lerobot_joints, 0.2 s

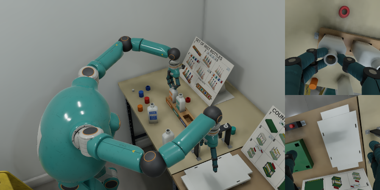R joints 107 75 -70 82 100 -100 -57, 551 -329 1031, 0 -1 -100, 0 100 -1, 126, tips 0 -75 146, 12 74 147, -12 74 147. L joints 103 72 -82 85 -81 85 -33, 555 310 927, -1 2 -100, 37 -93 -2, 14, tips 0 15 145, 12 -16 146, -12 -15 146. Torso joints 433. Base. Camera 204 -1132 2078, 8 77 -63, 98 -17 -8
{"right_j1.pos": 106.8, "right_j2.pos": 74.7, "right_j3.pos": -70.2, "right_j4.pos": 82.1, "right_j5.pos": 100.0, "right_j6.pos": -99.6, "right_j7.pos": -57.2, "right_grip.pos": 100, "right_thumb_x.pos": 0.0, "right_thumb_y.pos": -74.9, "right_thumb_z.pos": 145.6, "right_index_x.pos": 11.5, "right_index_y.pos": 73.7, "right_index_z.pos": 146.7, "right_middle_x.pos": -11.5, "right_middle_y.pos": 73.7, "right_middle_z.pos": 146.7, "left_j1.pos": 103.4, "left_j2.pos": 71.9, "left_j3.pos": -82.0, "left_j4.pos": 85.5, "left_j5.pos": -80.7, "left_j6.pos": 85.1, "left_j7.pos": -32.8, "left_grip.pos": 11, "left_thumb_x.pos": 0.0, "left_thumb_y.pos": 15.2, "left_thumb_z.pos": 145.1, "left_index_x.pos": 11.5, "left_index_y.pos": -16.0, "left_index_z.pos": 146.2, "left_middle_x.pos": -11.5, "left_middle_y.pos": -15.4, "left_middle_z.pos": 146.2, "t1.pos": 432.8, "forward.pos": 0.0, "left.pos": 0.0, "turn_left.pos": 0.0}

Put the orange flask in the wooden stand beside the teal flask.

{"right_j1.pos": 106.8, "right_j2.pos": 74.7, "right_j3.pos": -70.2, "right_j4.pos": 82.1, "right_j5.pos": 100.0, "right_j6.pos": -99.6, "right_j7.pos": -57.2, "right_grip.pos": 100, "right_thumb_x.pos": 0.0, "right_thumb_y.pos": -74.9, "right_thumb_z.pos": 145.6, "right_index_x.pos": 11.5, "right_index_y.pos": 73.6, "right_index_z.pos": 146.8, "right_middle_x.pos": -11.5, "right_middle_y.pos": 73.6, "right_middle_z.pos": 146.8, "left_j1.pos": 103.3, "left_j2.pos": 71.9, "left_j3.pos": -82.0, "left_j4.pos": 85.5, "left_j5.pos": -80.7, "left_j6.pos": 85.0, "left_j7.pos": -33.0, "left_grip.pos": 0, "left_thumb_x.pos": 0.0, "left_thumb_y.pos": 5.2, "left_thumb_z.pos": 141.0, "left_index_x.pos": 11.5, "left_index_y.pos": -7.6, "left_index_z.pos": 143.3, "left_middle_x.pos": -11.5, "left_middle_y.pos": -7.5, "left_middle_z.pos": 143.3, "t1.pos": 432.7, "forward.pos": -0.3, "left.pos": 0.1, "turn_left.pos": 0.0}
